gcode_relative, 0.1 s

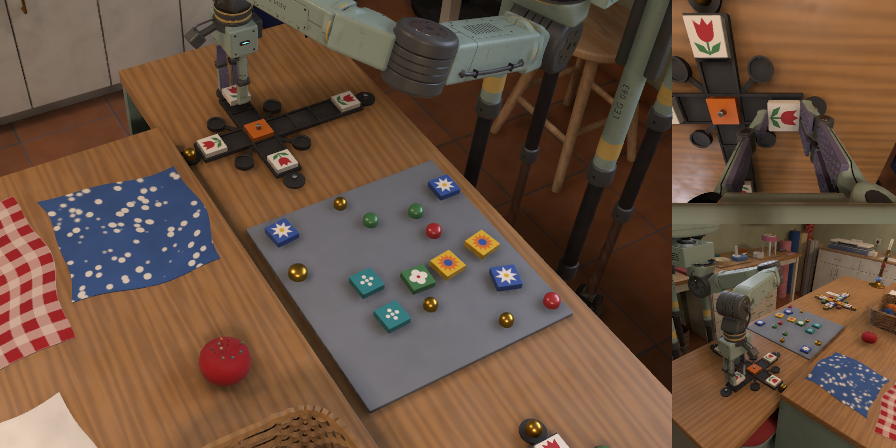R 616 -362 50, 0 0 -100, -27 -96 0, 39. Camera 1446 625 1054, -52 -45 -73, -70 72 5

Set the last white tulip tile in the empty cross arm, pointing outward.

G91 G1 X0.2 Y-0.2 Z-0.9 A0.4 B0.0 C0.4 S1.0
